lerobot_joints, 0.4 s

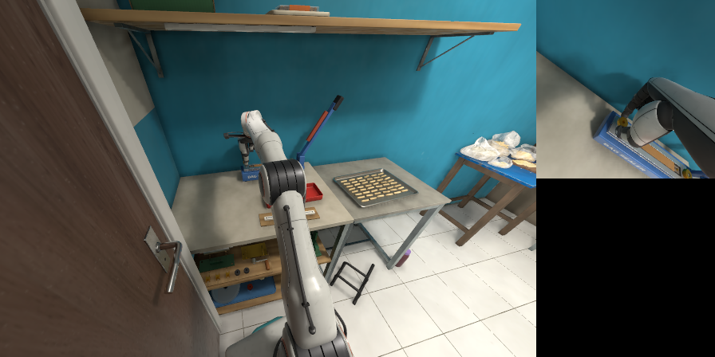R joints 10 42 52 -13 57 -19, 864 -108 917, 0 1 -100, 99 -12 0, 8, tips 22 45 176, 23 86 178, 9 63 90, -14 60 80, -31 60 72. Torso joints 341. Camera 23 121 1423, 74 -32 -59, -40 -92 0
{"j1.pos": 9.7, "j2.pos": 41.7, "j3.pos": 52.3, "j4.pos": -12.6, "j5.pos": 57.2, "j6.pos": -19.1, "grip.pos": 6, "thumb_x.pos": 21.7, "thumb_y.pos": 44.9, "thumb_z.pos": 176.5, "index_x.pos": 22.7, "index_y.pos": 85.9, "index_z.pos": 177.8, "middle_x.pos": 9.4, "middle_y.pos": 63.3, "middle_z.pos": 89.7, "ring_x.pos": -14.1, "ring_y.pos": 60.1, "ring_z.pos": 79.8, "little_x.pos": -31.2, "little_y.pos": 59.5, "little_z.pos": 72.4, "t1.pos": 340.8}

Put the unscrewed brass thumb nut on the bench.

{"j1.pos": 8.8, "j2.pos": 38.3, "j3.pos": 56.7, "j4.pos": -12.9, "j5.pos": 56.0, "j6.pos": -17.6, "grip.pos": 0, "thumb_x.pos": 24.4, "thumb_y.pos": 67.8, "thumb_z.pos": 169.4, "index_x.pos": 26.0, "index_y.pos": 64.0, "index_z.pos": 170.1, "middle_x.pos": 9.4, "middle_y.pos": 63.3, "middle_z.pos": 89.6, "ring_x.pos": -14.3, "ring_y.pos": 60.5, "ring_z.pos": 79.7, "little_x.pos": -30.3, "little_y.pos": 58.7, "little_z.pos": 73.1, "t1.pos": 340.8}
